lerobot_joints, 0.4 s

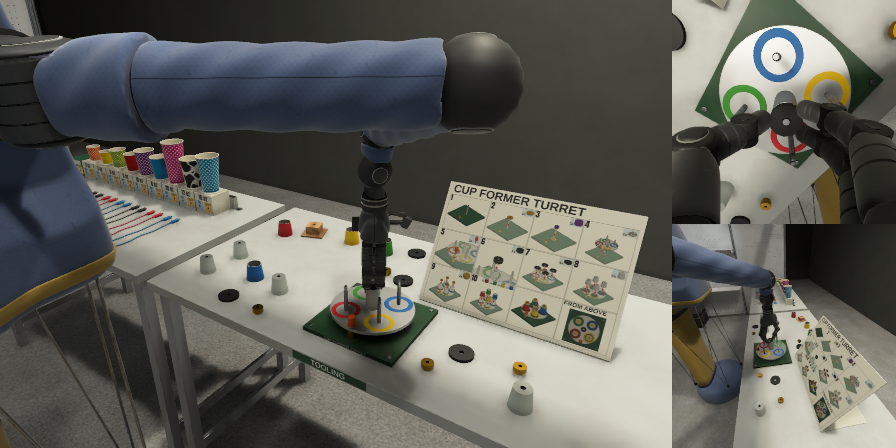R joints 96 64 -115 115 -71 -6 -73, 621 -439 127, 0 0 -100, -85 -53 0, 25, tips 0 -25 175, 15 22 177, -15 24 178. Torso joints 832. Base. Camera -248 -944 710, 75 53 -40, 57 -82 -2
{"j1.pos": 95.6, "j2.pos": 64.5, "j3.pos": -114.5, "j4.pos": 114.9, "j5.pos": -71.4, "j6.pos": -6.2, "j7.pos": -72.9, "grip.pos": 17, "thumb_x.pos": 0.0, "thumb_y.pos": -24.6, "thumb_z.pos": 175.1, "index_x.pos": 15.2, "index_y.pos": 22.4, "index_z.pos": 177.2, "middle_x.pos": -15.2, "middle_y.pos": 24.4, "middle_z.pos": 178.2, "t1.pos": 832.4, "forward.pos": 0.0, "left.pos": 0.0, "turn_left.pos": 0.0}

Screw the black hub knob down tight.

{"j1.pos": 95.3, "j2.pos": 64.6, "j3.pos": -114.0, "j4.pos": 114.8, "j5.pos": -71.6, "j6.pos": -6.1, "j7.pos": -74.5, "grip.pos": 7, "thumb_x.pos": 0.0, "thumb_y.pos": 3.3, "thumb_z.pos": 162.4, "index_x.pos": 15.2, "index_y.pos": 0.4, "index_z.pos": 168.0, "middle_x.pos": -15.2, "middle_y.pos": -1.2, "middle_z.pos": 168.2, "t1.pos": 832.4, "forward.pos": 0.0, "left.pos": 0.0, "turn_left.pos": 0.0}
